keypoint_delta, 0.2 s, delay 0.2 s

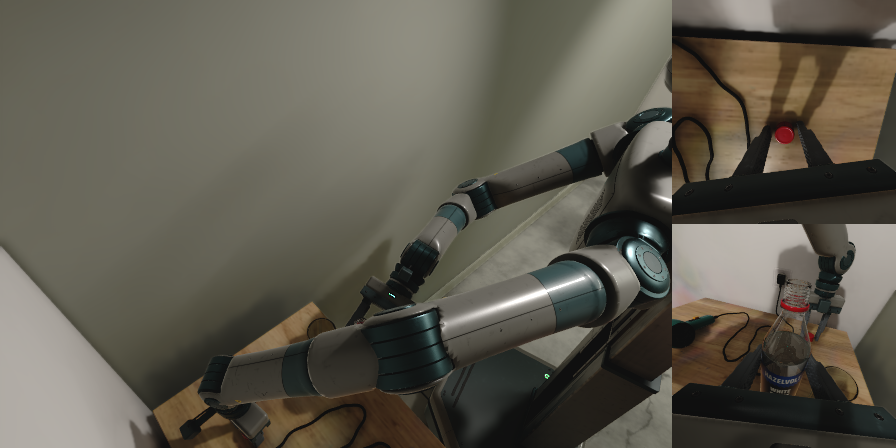R 43 845 399, -58 39 -72, -78 0 63, 70. L -184 955 284, 1 100 0, -78 1 63, 48. Camera 1917, 0 73 68, 100 0 0

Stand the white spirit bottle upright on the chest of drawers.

R500501500496498503503499497 L508455505494500496493501495
